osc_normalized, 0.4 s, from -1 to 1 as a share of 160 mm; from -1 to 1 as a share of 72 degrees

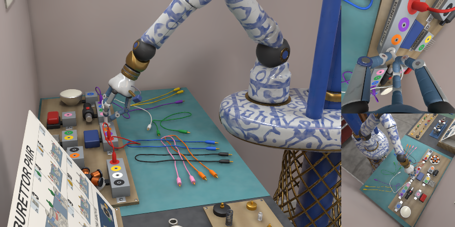R 616 121 908, 51 13 -85, 83 18 53, 8, tips 0 -25 147, 3 -1 143, -8 0 143. Base. Camera 351 1390 1476, 4 -91 -41, -100 -4 1

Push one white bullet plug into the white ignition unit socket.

[-0.014, 0.001, -0.065, 0.000, 0.000, 0.000, 0.72, 0.000, 0.000, 0.000, 0.000, 0.000, 0.000, 0.000, 0.000, 0.000, 0.000, 0.000, 0.000]
